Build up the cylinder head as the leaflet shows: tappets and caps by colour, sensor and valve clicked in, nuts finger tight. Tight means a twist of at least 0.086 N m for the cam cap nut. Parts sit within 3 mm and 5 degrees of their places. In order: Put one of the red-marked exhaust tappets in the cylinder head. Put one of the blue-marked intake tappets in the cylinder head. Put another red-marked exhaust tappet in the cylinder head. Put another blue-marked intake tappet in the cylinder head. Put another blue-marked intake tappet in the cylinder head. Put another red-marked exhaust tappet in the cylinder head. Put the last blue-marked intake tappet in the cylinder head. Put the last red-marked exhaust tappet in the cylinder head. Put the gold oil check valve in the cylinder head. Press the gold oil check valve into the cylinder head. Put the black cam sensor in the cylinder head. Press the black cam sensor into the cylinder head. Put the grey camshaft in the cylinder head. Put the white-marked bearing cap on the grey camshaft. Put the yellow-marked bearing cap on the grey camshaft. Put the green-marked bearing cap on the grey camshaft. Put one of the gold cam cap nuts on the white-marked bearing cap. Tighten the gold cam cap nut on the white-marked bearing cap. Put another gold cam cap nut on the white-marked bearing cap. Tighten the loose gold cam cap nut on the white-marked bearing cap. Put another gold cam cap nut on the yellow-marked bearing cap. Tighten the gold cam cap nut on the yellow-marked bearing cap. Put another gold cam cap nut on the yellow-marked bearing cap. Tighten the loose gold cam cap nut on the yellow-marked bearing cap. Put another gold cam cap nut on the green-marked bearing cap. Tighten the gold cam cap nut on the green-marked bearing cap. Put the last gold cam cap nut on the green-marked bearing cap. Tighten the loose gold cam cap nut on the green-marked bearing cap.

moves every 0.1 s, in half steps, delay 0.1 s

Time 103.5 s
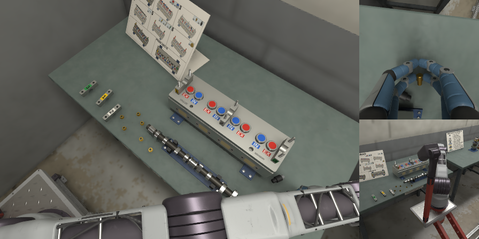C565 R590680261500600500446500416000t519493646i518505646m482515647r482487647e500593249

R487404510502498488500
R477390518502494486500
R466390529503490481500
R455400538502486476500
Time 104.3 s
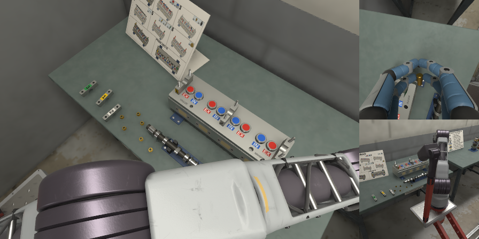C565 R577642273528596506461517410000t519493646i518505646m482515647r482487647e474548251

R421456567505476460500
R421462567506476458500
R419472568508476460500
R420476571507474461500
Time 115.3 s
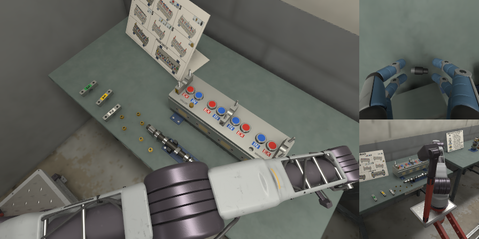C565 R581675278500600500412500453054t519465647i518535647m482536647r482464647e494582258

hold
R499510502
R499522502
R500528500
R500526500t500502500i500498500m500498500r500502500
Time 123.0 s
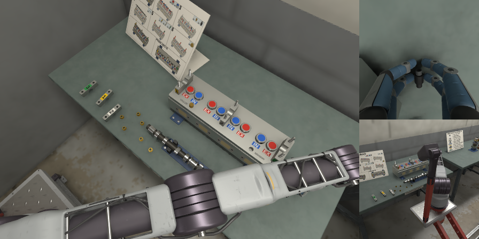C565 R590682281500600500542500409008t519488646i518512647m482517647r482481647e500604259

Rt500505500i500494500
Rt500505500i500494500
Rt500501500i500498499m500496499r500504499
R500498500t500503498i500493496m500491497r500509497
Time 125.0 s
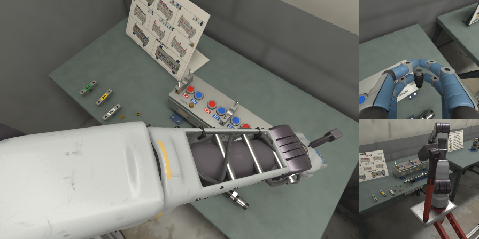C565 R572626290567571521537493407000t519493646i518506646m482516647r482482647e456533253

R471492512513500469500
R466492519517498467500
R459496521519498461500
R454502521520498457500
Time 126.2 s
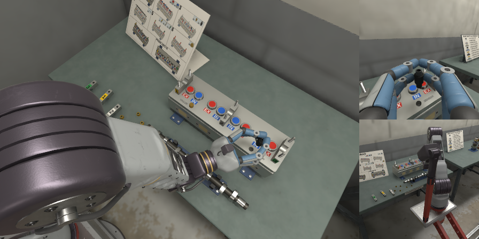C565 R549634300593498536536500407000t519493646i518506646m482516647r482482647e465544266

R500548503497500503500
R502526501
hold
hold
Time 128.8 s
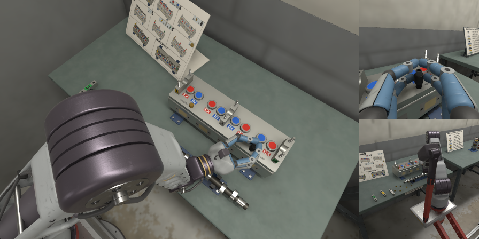C565 R549647301593502536536498407000t519493646i518506646m482516647r482482647e473553270

R498504499
hold
hold
hold
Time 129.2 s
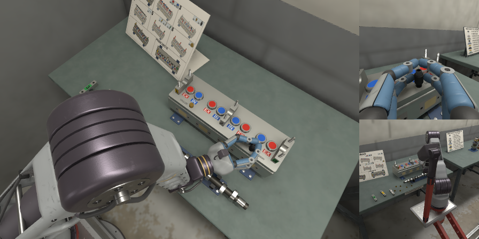C565 R549647301593502536536498407000t519493646i518506646m482516647r482482647e473554270

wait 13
R500502500
R500506500
R500508500
R500508500
R500506500
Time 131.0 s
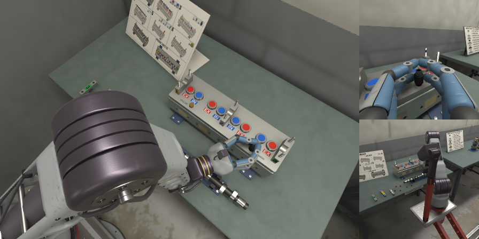C565 R549649301593503536536498407000t519493646i518506646m482516647r482482647e474555270

R500506500
Rt500497500i500503500m500498499r500503499
Rt500489501i500512501m500504500r500498500
Rt500484501i500517501m500508500r500494500
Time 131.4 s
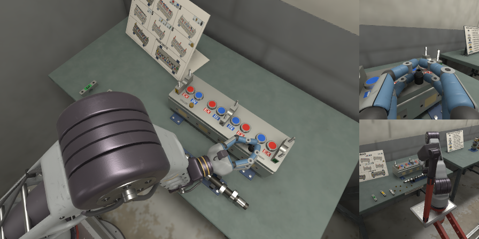C565 R549650301593503536536498407001t519491646i518507646m482516647r482482647e474556271

Ri500515501m500508500r500494500
Rt500493500
Rm500502500
hold
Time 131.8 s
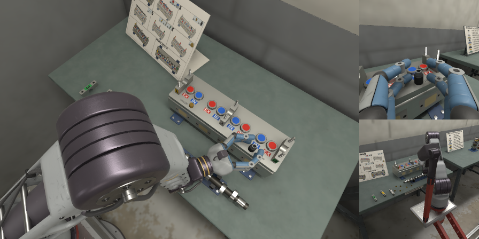C565 R549649301593502536536498407032t519476647i518524647m482524647r482476647e474556271

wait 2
R500482500
R500464500
R500452497
R502456494
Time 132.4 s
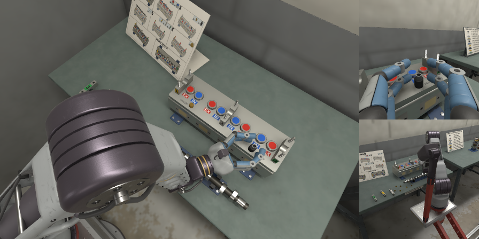C565 R549646301593502536536498407033t519475647i518524647m482524647r482475647e472553270

R506464487
R510480479
R511496478
R510506479
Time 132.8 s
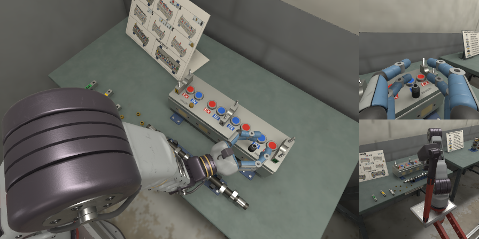C565 R550639298593503536536498407033t519475647i518524647m482524647r482475647e468547266

R505510488
R502510494
R501512498
R500514500
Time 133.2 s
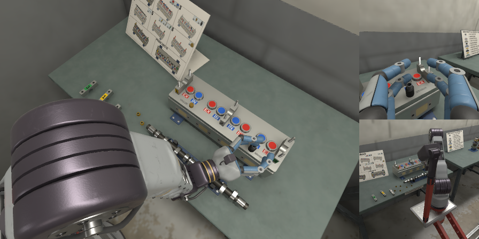C565 R551640295593503536536498407033t519475647i518524647m482524647r482475647e470548264

R499516502
R500516500
R500516500
R500516500
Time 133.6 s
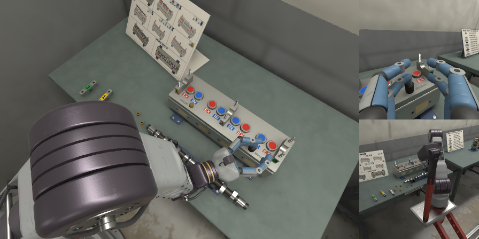C565 R551643295593503536536498407033t519475647i518524647m482524647r482475647e472550265

R500518500
R500520500
R500522500497500503500
R500522500
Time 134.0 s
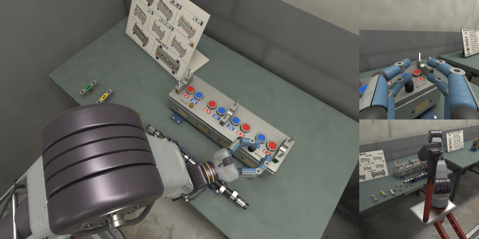C565 R551644295593501536536499407033t519475647i518524647m482524647r482476646e474552265

R500522500
hold
hold
R500510500
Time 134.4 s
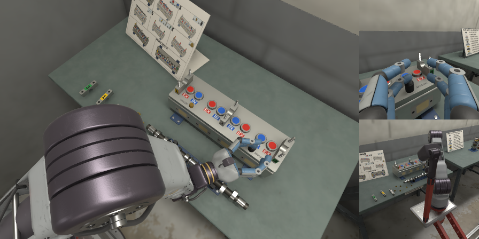C565 R551645296593501536536500407033t519475647i518524647m482524647r482476646e474553265

R500500500r500498501
R500490500
R500480500
R500470500500500497500
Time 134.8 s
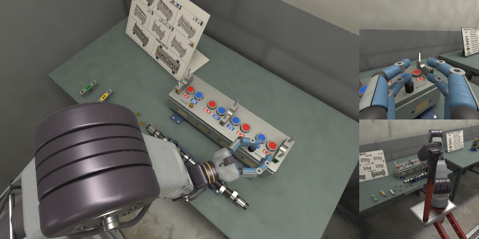C565 R551643295593503536536499407033t519475647i518524647m482524647r482475647e473551265

R498466499498500496500r500501500
R493472499490500499500
R484478500479498503500t500498500i500502500m500502500r500499500
R473492501464494509500t500495500i500505500m500505500r500495500
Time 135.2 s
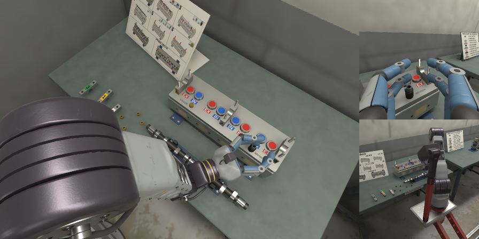C565 R550637295593504536536494407033t519475647i518524647m482524647r482475647e468546263

R464504499449492514500t500494500i500507500m500507500r500493500
R456514500436486517500t500495500
R450518500429482519500
R449522499428476521500
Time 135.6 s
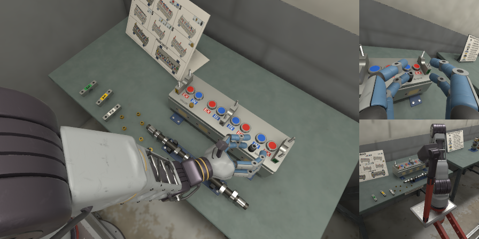C565 R542639295589527537545463419046t519469647i518531647m482531647r482469647e458536260

R449524502430470522500
R450528500432466522500
R449528502435462521500
R450530500437458523500
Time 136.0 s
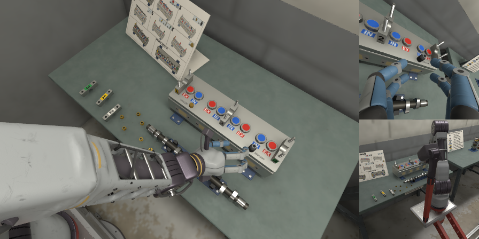C565 R531646295575557534566438458047t519468647i518532647m482532647r482468647e445527256

R452530501440454525500
R453530503444450526500
R456530500448450524500
R470522498463464519500
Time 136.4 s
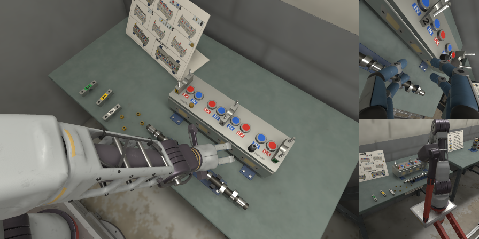C565 R520653295553581527582443510047t519468647i518532647m482532647r482468647e439524255

R482514500480478512500
R487510503489486509500
R489510504489486509500
R489510504489486509500
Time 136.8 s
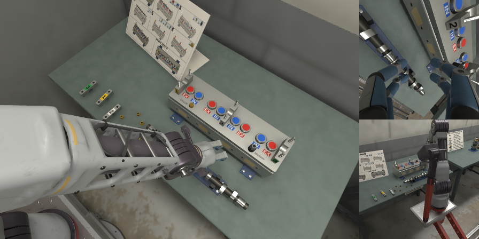C565 R516656294542588521582454532047t519468647i518532647m482532647r482468647e439525256

R489508501491486508500
R490508499491486508500
R490508499491486508500
R483514501484478513500
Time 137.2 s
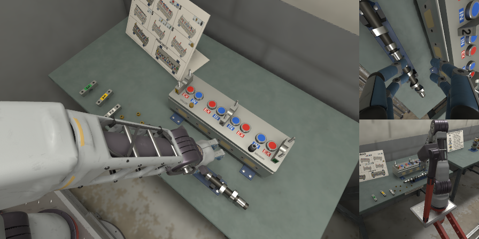C565 R513658295534592518581461544047t519468647i518532647m482532647r482468647e440525257

R470524501475462523500
R467532501473456529500
R472532502477460528500
R480528502482470524500
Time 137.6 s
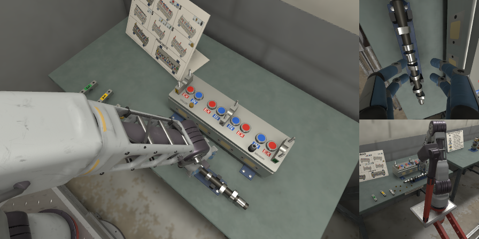C565 R507663294515598509570483569047t519468647i518532647m482532647r482468647e444528260

R489524501485482524500
R496516502490492518500
R499508502495496509500
hold
